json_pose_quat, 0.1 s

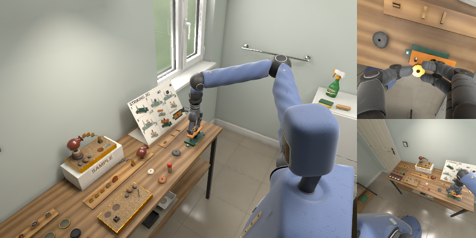R 669 -477 104, 2 -1 -100, 17 -99 1, 16, tips 0 -19 158, 15 20 159, -15 20 159. Base. Camera 120 515 995, 45 -68 -58, -83 -55 0
{"arm": {"position": [0.669, -0.477, 0.104], "rotation": [0.005, 0.996, 0.086, 0.012], "gripper": 0.016, "thumb": [0.000, -0.019, 0.158], "index": [0.015, 0.020, 0.159], "middle": [-0.015, 0.020, 0.159]}, "base": [0.000, 0.000, 0.000]}

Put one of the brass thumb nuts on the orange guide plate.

{"arm": {"position": [0.665, -0.474, 0.095], "rotation": [-0.001, 0.994, 0.105, -0.001], "gripper": 0.002, "thumb": [0.000, -0.009, 0.153], "index": [0.015, 0.011, 0.156], "middle": [-0.015, 0.011, 0.156]}}
